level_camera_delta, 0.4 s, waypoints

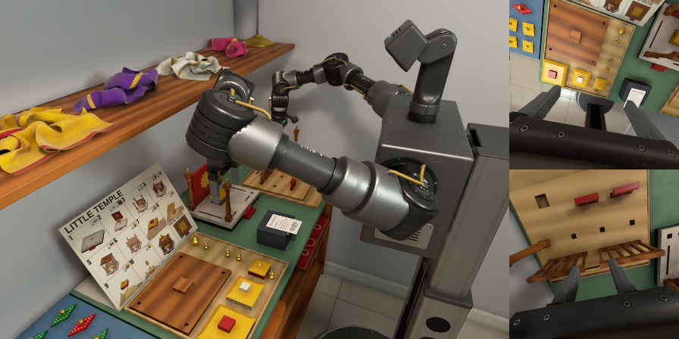R 108 703 1438, 0 100 -1, -42 -1 -91, 50. L -80 530 798, 0 100 0, 37 0 93, 110. Base. Camera 884, 0 51 86, 100 0 0

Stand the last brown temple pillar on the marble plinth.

R571507626501500500500 L500500499
